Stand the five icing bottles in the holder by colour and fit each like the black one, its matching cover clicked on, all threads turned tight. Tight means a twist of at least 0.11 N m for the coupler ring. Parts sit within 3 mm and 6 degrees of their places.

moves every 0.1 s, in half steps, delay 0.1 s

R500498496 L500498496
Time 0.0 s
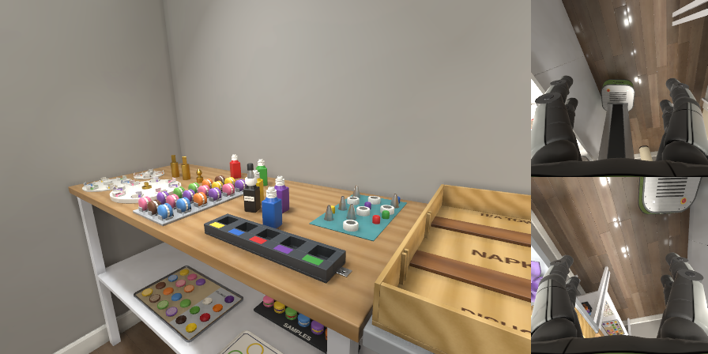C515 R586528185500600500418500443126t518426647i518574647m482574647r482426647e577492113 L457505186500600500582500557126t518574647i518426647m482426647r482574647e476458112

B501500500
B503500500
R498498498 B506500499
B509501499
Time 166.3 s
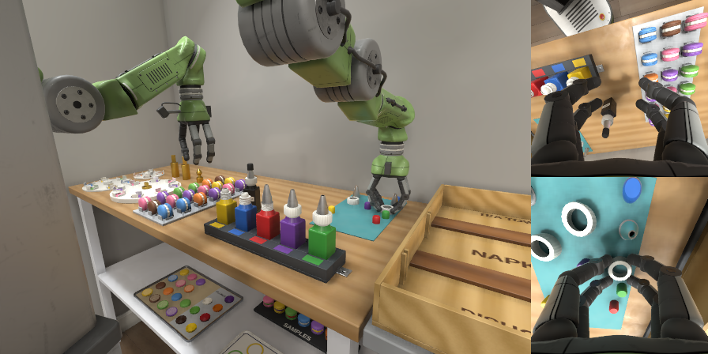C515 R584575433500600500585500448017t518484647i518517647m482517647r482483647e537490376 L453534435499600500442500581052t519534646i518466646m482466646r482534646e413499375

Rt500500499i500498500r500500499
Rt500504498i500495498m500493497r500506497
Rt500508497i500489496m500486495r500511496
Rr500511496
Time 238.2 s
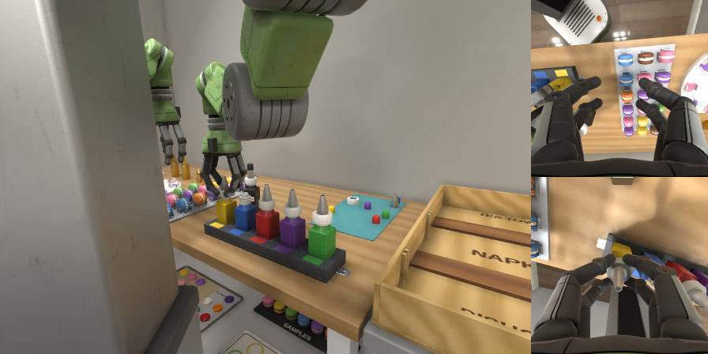C515 R474552416500600500585500448008t519488646i518512645m482512646r482486646e500503344 L432534438500600500430500572052t519534646i518466646m482466646r482534646e408495368

R500498498500618500500
R500500498500616500500
R500500498500616500500
R500498498500616500500
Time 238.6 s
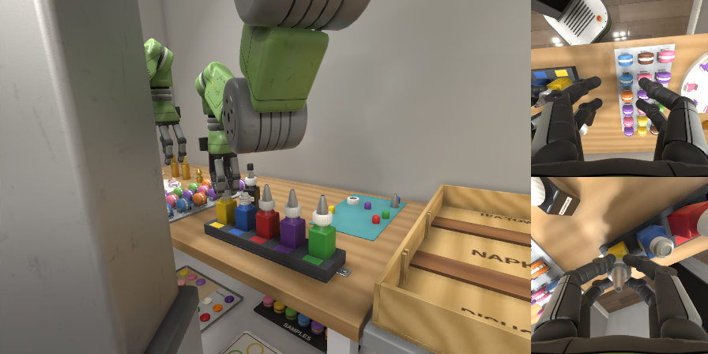C515 R474553415500600500518500402008t519488646i518512645m482512646r482486646e500507345 L432534438500600500430500572052t519534646i518466646m482466646r482534646e408495368

R500498498500616500500
R500500498500618500500
R500500498498618500500
R500498498498616500500
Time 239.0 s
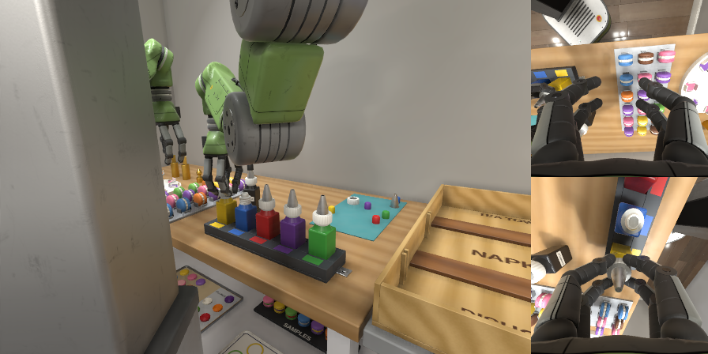C515 R474553415500600500440500420008t519488646i518512645m482512646r482486646e499511346 L432534438500600500430500572052t519534646i518466646m482466646r482534646e408495368

R500498500500616500500e499506504
R500500498500616500500
R501500496500618500500e500502500
R502498498500618500500e500500500
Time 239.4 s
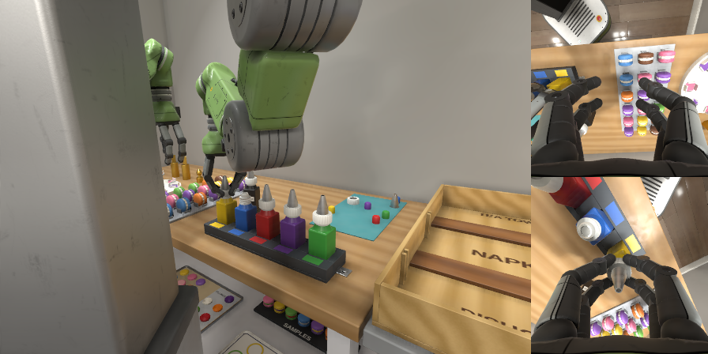C515 R474553416500600500400500491008t519488646i518512645m482512646r482486646e499513347 L432534438500600500430500572052t519534646i518466646m482466646r482534646e408495368

R500498498500616500500e500496500
R500500498500616500500
R500500498500618500500e500506502
R500498498500618500500e500500500
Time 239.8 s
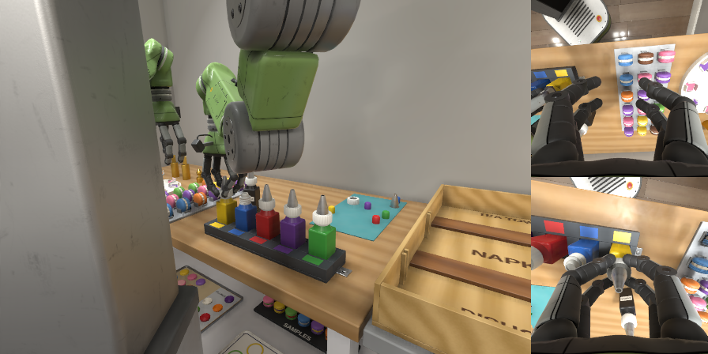C515 R474553416500600500426500567008t519488646i518512645m482512646r482486646e499514347 L432534438500600500430500572052t519534646i518466646m482466646r482534646e408495368

R500498498500618500500e500498498
R500498498500616500500
R500498498500616500500i501471485m501470484r501530484e498510502
R500498498500618502500t498520490i501471485m501470484r501530484
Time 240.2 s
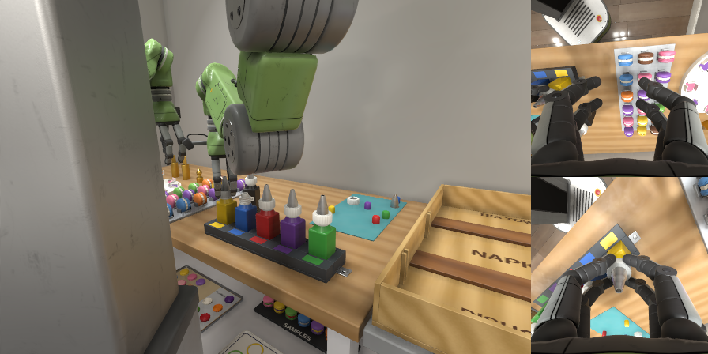C515 R474553416500600500500500600008t519488646i518512645m482512646r482486646e499515347 L432534438500600500430500572052t519534646i518466646m482466646r482534646e408495368

R500500498500610500500i501471485m501470484r501530484
R500498498500572500500i501471484m501470484r501530484
Ri501471484m501470484r501530484
Rt499518491i501475486m501473486r501527486
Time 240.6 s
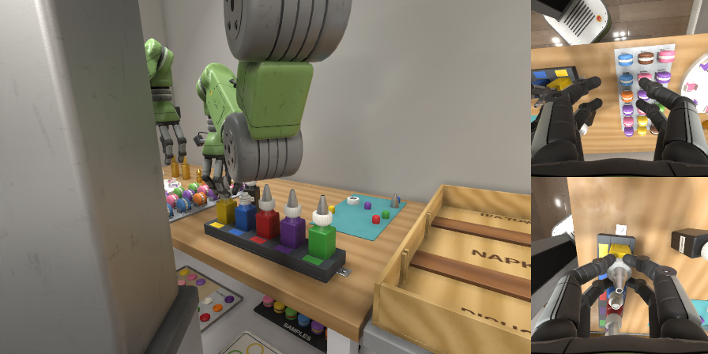C515 R474553416500600500559500581008t519488646i518512646m482513646r482486646e499517348 L432534438500600500430500572052t519534646i518466646m482466646r482534646e408495368

Rt499514494i501480491m501479490r501521490
Rt499511496i501485493m501484493r501516493
Rt500504499i500494498m500494498r500506498
R500498498t500500499i500500499m500501500r500501500
R500498498500496500500t500499499i500501500r500499500
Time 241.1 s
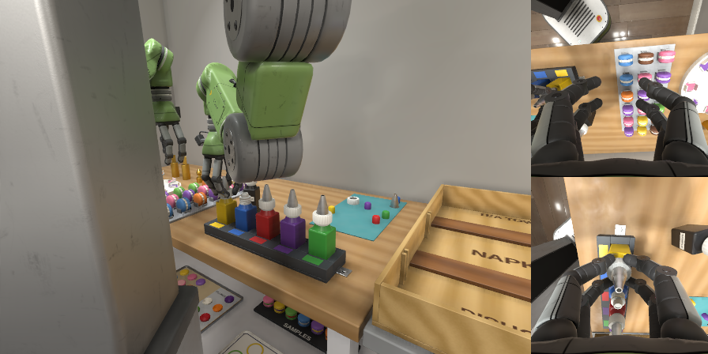C515 R474553416500600500559500581011t519486647i518513646m482514646r482485646e499517348 L432534438500600500430500572052t519534646i518466646m482466646r482534646e408495368

R500498498500492500500t500499499m500501499r500499499
R500498498500482500500t500498500i500501500m500501500r500498500
R500496498500466500500t500495500i500506500m500506500r500495500
R500492498502442500500t499493500i500508500m500508500r500493500
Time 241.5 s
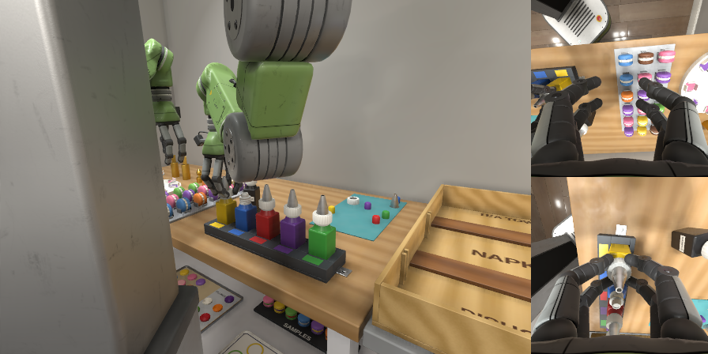C515 R474553416500600500551500586015t519484646i518516646m482516646r482482646e499516348 L432534438500600500430500572052t519534646i518466646m482466646r482534646e408495368

R500490498502418500500t499493500i500508500m500508500
R500490498500400500500t499497500i500504500m500504500r500498500
R500492498500390500500i500501500m500501500
R500494498500386500500
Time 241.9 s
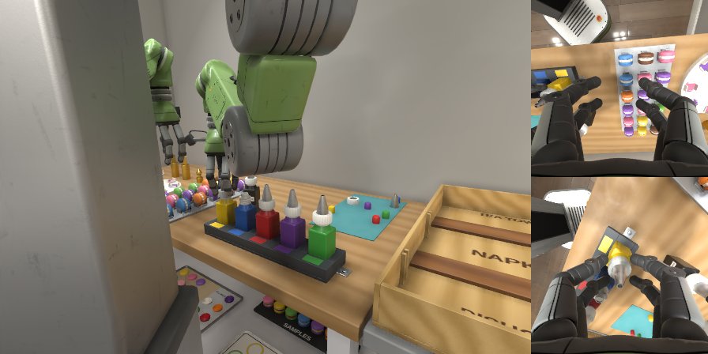C515 R474551416500600500493500600030t518477646i518523646m482523646r482477646e499513347 L432534438500600500430500572052t519534646i518466646m482466646r482534646e408495368

R500498498500384500500
R500500498500384500500
R500500498500384500500
R500500498502384500500
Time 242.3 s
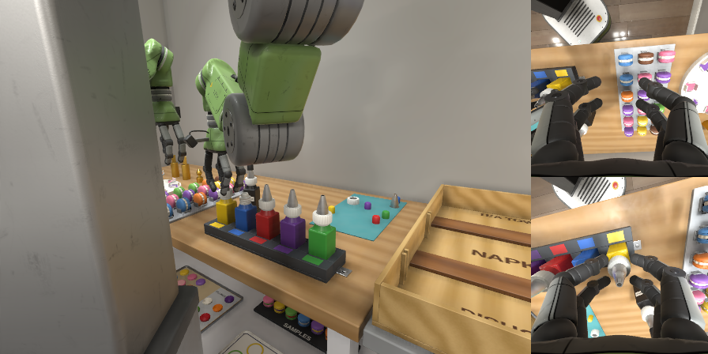C515 R474551416500600500422500562029t518478646i518523646m482523646r482478646e499509346 L432534438500600500430500572052t519534646i518466646m482466646r482534646e408495368

R502504498502384500500
R500508498500384500500
R500510498500392500500
R500506498500430500500
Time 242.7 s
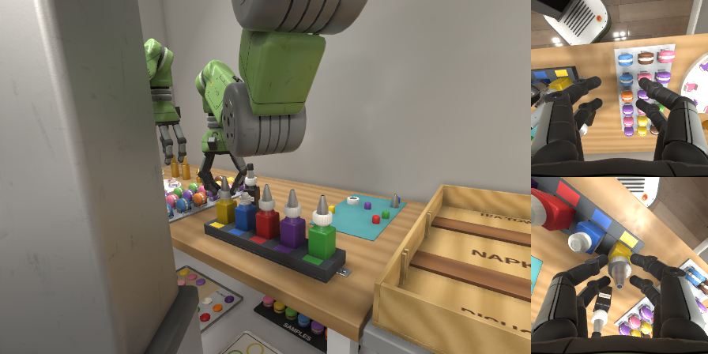C515 R474552416500600499401500485029t518478646i518523646m482523646r482478646e500506345 L432534438500600500430500572052t519534646i518466646m482466646r482534646e408495368

hold
R500498498502496500500
Re502482498
R500500498500500500500e502482498 Le500502500
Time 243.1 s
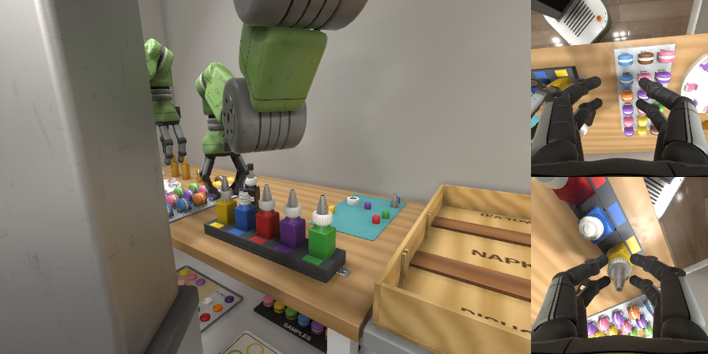C515 R474553416500600500407500464029t518478646i518523646m482523646r482478646e500505345 L432534438500600500430500572052t519534646i518466646m482466646r482534646e408495368

hold
hold
R500500498500502500500t500501500i500498500m500498500r500502500
R500500498500504500500t500504500i500496500m500495500r500504500
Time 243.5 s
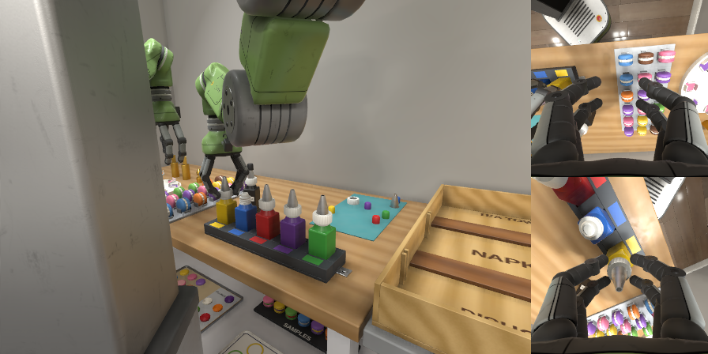C515 R474553415500600499407500464029t518478646i518523646m482523646r482478646e500504345 L432534438500600500430500572052t519534646i518466646m482466646r482534646e408495368

R500500498502508500500i500496500
R500498498502514500500i500496500m500495500r500504500
R500498498500530500500t500503500i500496500m500495500r500504500
R500498498500550500500t500503500i500496500m500495500
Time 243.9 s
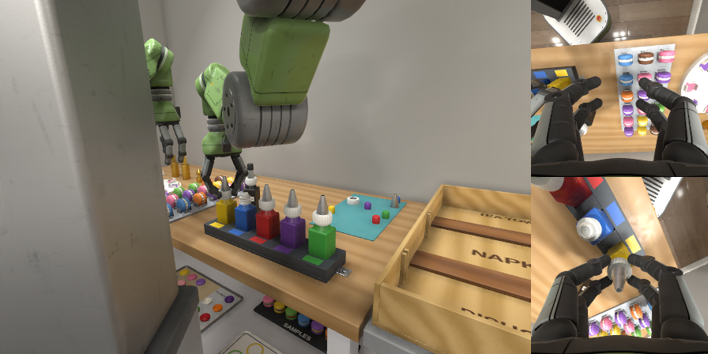C515 R474553416500600500404500472021t518481646i518519646m482518646r482482646e500504344 L432534438500600500430500572052t519534646i518466646m482466646r482534646e408495368

R500500500500570500500t500503500i500496500m500495500r500504500
R500500498500580500500t501500500i500499500m500498499r500501500
R500500498500574500500t500508497i500488495m500487494r500512495
R500500498500558500500t500516493i500477489m500476488r500523489
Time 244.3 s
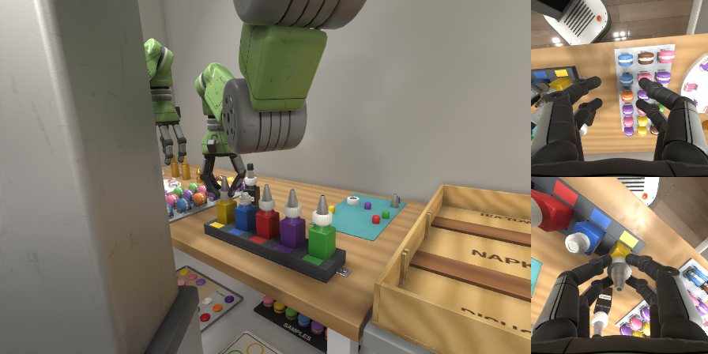C515 R474553416500600500402500521018t519483646i518516647m482516647r482484646e500507345 L432534438500600500430500572052t519534646i518466646m482466646r482534646e408495368

R500500498500540500500t500521490i500470484m500470484r500530484
R500498498500530500500
R500498498500524500500t499519491i500472485r500529484
R500498498500522500500
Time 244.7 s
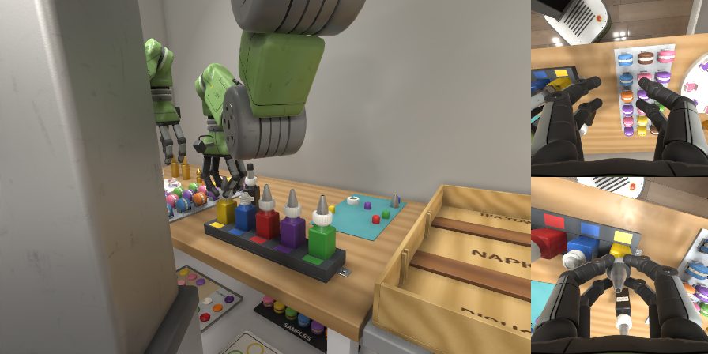C515 R474553416500600500412500548009t520487645i518513645m482511645r482487645e500508345 L432534438500600500430500572052t519534646i518466646m482466646r482534646e408495368

R502498498500522500500
R502498498500522500500
R500498498500516500500
R500498498500510500500
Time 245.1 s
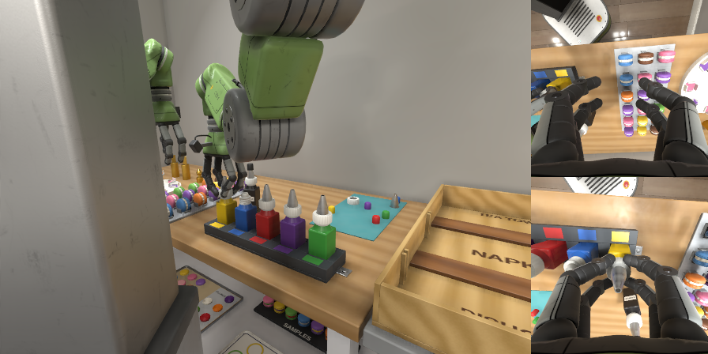C515 R474553416500600500420500561009t520487645i518513645m482511645r482487645e500509346 L432534438500600500430500572052t519534646i518466646m482466646r482534646e408495368

R500498498500508500500
R500498498500508500500
R500498498500508500500
R499498496500510500500
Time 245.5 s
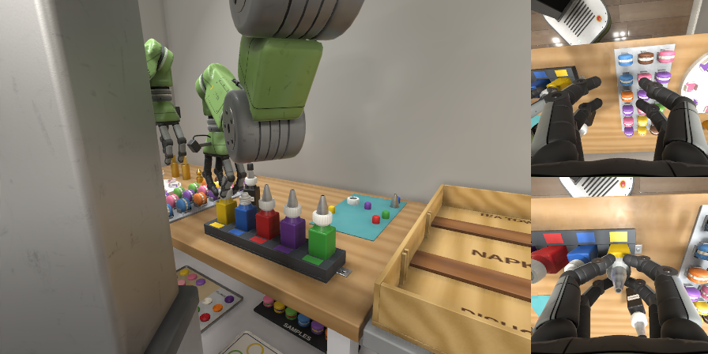C515 R474553416500600500424500565009t520487645i518513645m482511645r482487645e499509346 L432534438500600500430500572052t519534646i518466646m482466646r482534646e408495368

R499498496500514500500
R500498498500520500500
R500498498500522500500
R500498498500522500500
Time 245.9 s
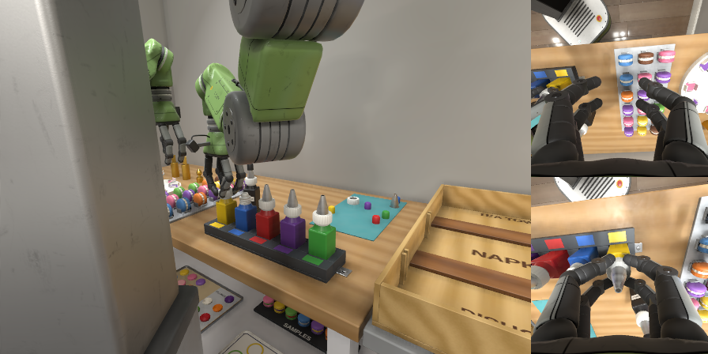C515 R474553416500600500432500573009t520488645i518513645m482511645r482487645e499510346 L432534438500600500430500572052t519534646i518466646m482466646r482534646e408495368

R499498496500518500500
R499498496500512500500i501472485m501473486r501528485
R500498498500508500500
R500498498500508500500i501472485m501473486r501528485
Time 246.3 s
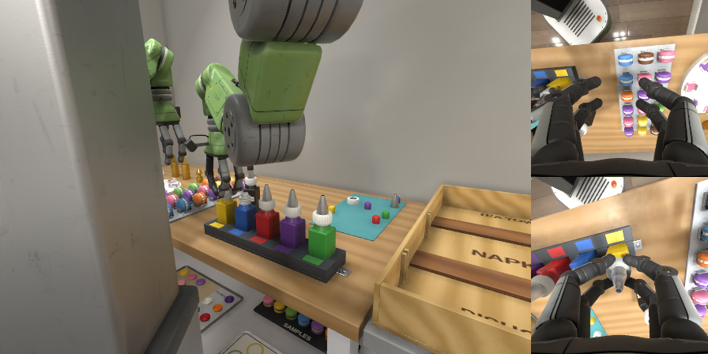C515 R474553416500600500440500580009t519488645i518513645m482511645r482487645e499510346 L432534438500600500430500572052t519534646i518466646m482466646r482534646e408495368

R500498498500508500500i501472485m501473486r501529485
R499498496500510500500i501472485m501473486r501528485
R499498496500516500500i501472485m501473486r501529485
R500498498500520500500i501472485m501473485r501528484
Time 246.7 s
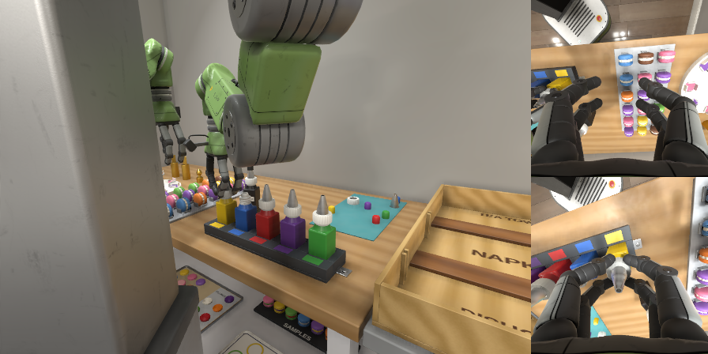C515 R474553416500600500444500583009t519488645i518513645m482511645r482487645e499511346 L432534438500600500430500572052t519534646i518466646m482466646r482534646e408495368

R500498498500524500500i502472485m502473485r502528484
R500498498500524500500i502472485m502473486r502528485
R500498498500524500500i502472485m502473485r502528484
R500498498500496500500i502472485m502473485r502528484
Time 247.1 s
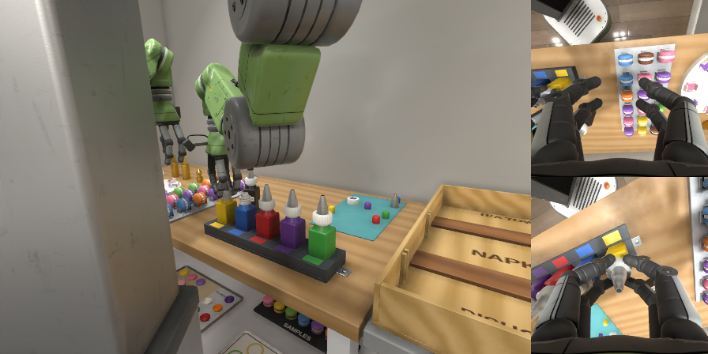C515 R474553416500600500455500589009t519488645i518512645m482511645r482487645e499511346 L432534438500600500430500572052t519534646i518466646m482466646r482534646e408495368

R500498498500494500500i502472485m502473485r502528484
Ri502472485m502473486r502529485
Ri502472485m502474486r502529485
Ri502472485m502474486r502529485
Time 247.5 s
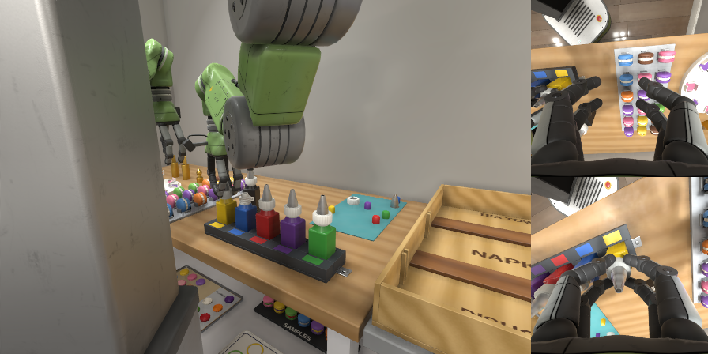C515 R474553416500600500452500587009t520488645i518513645m482511645r482487645e499511346 L432534438500600500430500572052t519534646i518466646m482466646r482534646e408495368

Rt500491500i500480491m500505499r500520490
Rt500489500i500482492r500518492
Rt500490499m500505499
Rt500491500m500505499
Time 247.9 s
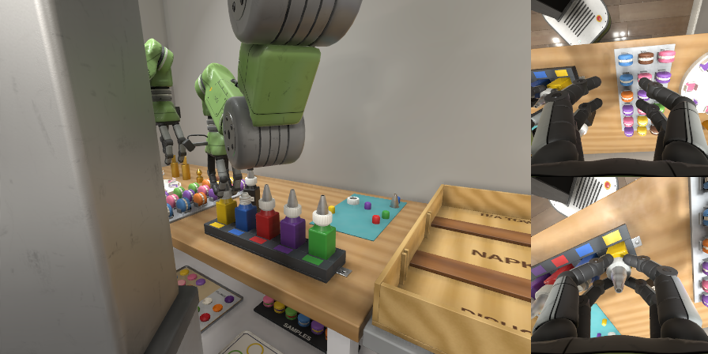C515 R474553416500600500452500588017t520480645i518513645m482515645r482487645e499511346 L432534438500600500430500572052t519534646i518466646m482466646r482534646e408495368

Rt500500501m500506499
Rt500504501i500487495m500507500r500513495
Ri500489495m500507501r500511495
hold
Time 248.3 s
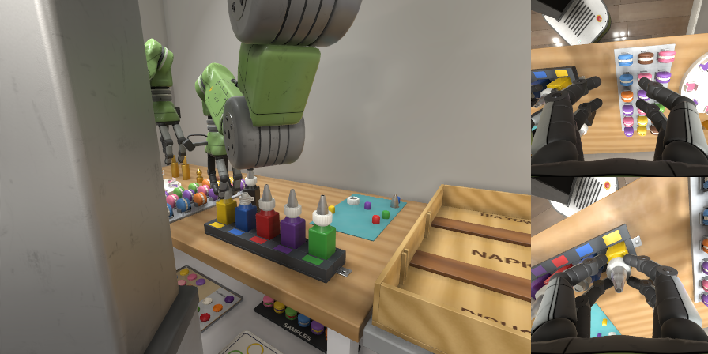C515 R474553416500600500452500588018t520479645i518513645m482521644r482487645e499511346 L432534438500600500430500572052t519534646i518466646m482466646r482534646e408495368

Rt500502500m500502501
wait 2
Ri500493497r500507497
hold
Ri500506499r500494499
hold
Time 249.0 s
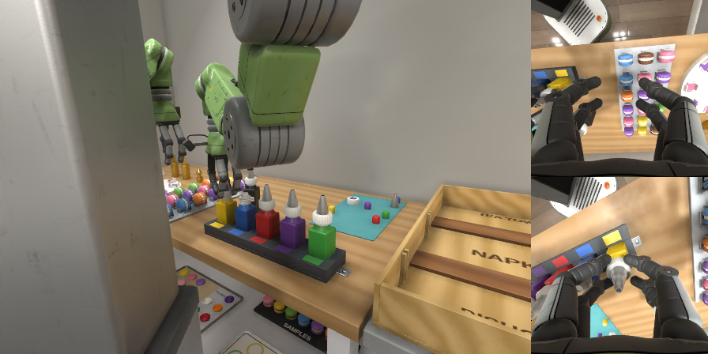C515 R474553416500600500453500588017t520482645i518514645m482524645r482486645e499511346 L432534438500600500430500572052t519534646i518466646m482466646r482534646e408495368

hold
Ri500506499r500494499
Ri500508500r500493499
R500500498t500499500i500506501m500500501r500494501
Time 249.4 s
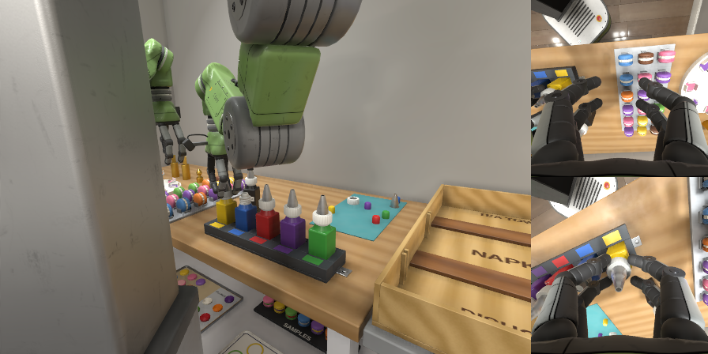C515 R474553416500600500453500588024t520481645i518522644m482524645r482479644e499511346 L432534438500600500430500572052t519534646i518466646m482466646r482534646e408495368

Rt499497501i500503502r500496502
Rr500500502
Rt499497501r500500501
Ri500499501r500501501
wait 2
R500486498
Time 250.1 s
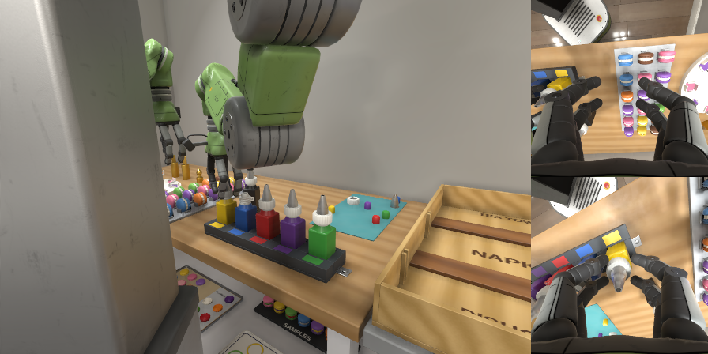C515 R474553416500600500453500588031t518478646i518525647m482524646r482475646e499511346 L432534438500600500430500572052t519534646i518466646m482466646r482534646e408495368

R500470498t500499500i500499500r500501500
R502460498
R504454501500496500500
R520438509500486500500
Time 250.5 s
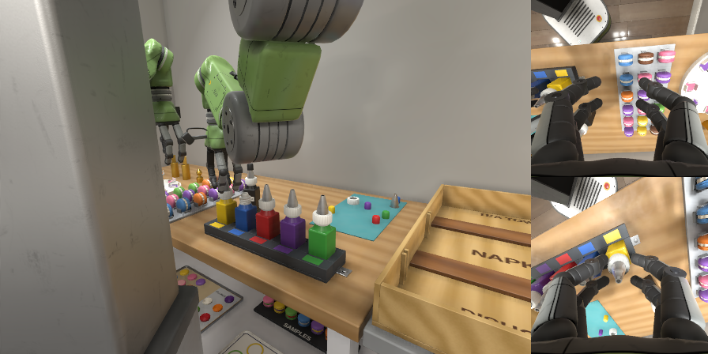C515 R474547416500600500453500588031t518477646i518524647m482524646r482476646e499508347 L432534438500600500430500572052t519534646i518466646m482466646r482534646e408495368

R539424518500476500500
R568438532500458500500
R592464545500442498500
R608494548500432498500
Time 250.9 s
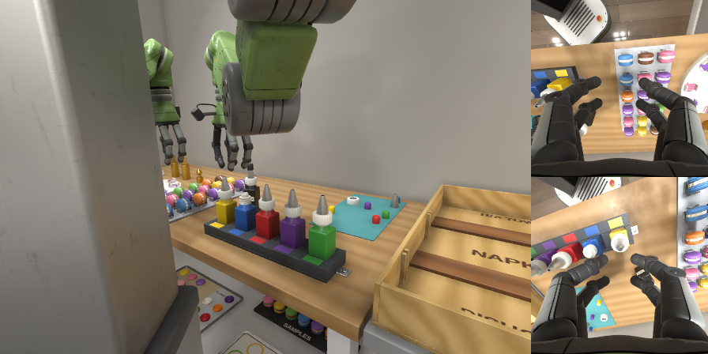C515 R484534421500600500434499575031t518477646i518524647m482524646r482476646e499497351 L432534437500600500430500572052t519534646i518466646m482466646r482534646e408495368

R617512549502428500500
R620524547502426500500e515484534 Le500502500
R620526543502424498500e520488539
R621526539502424498500
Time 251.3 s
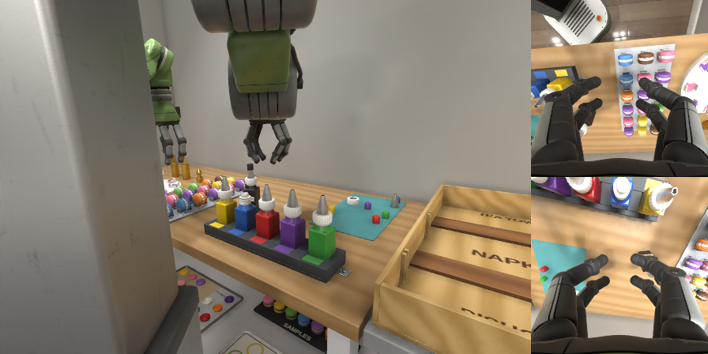C515 R508537431499600500406499534031t518477646i518524647m482524646r482476646e502494358 L432534438500600500430500572052t519534646i518466646m482466646r482534646e408495368

R622526534502426498500
R624526532502426498500
R624526530504424497500
R625528526504424497500
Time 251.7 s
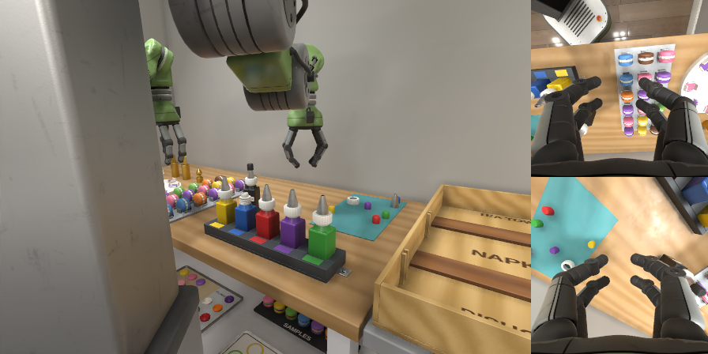C515 R533543439499600499402498481031t518477646i518524647m482524646r482476646e510492368 L432534438500600500430500572052t519534646i518466646m482466646r482534646e408496368

R624530520502426498500
R626532516502426498500
R625532514502426498500
R625534510503428495500
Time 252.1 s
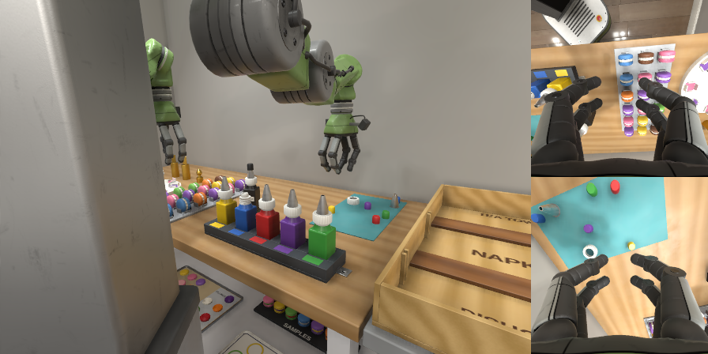C515 R559549443498600499425498434031t518477646i518524647m482524646r482476646e522489378 L433534438500600500430500572052t519534646i518466646m482466646r482534646e408496368

R622536506503430495500
R609542502504436497500
R595542500502446498500
R564538498502462498500
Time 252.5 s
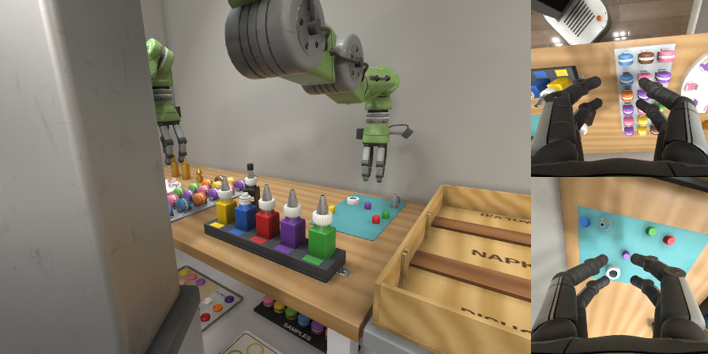C515 R583557444498600499463499407031t518477646i518524647m482524646r482476646e536485386 L433534438500600500430500572052t519534646i518466646m482466646r482534646e408496368

R536530501502476498500
R512520500
R502508500
R498500500502500498500
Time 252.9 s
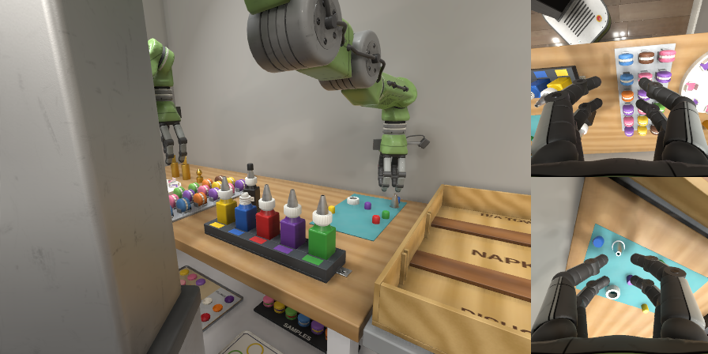C515 R590563444499600499477499403031t518477646i518524647m482524646r482476646e540485388 L433534438500600500430500572052t519534646i518466646m482466646r482534646e408496368

hold
hold
hold
hold
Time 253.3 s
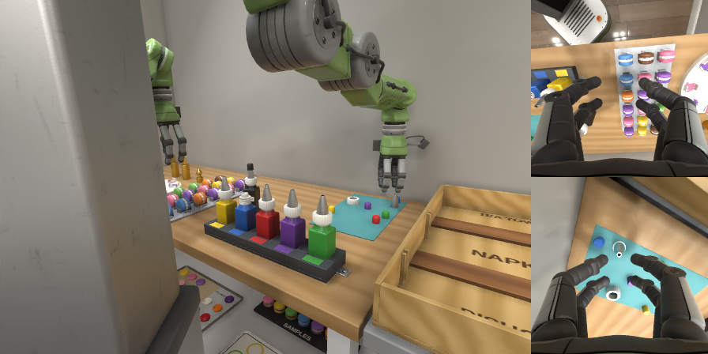C515 R590563444499600500477500403031t518477646i518524647m482524646r482476646e540485388 L433534438500600500430500572052t519534646i518466646m482466646r482534646e408496368

hold
R496496499
hold
hold
hold
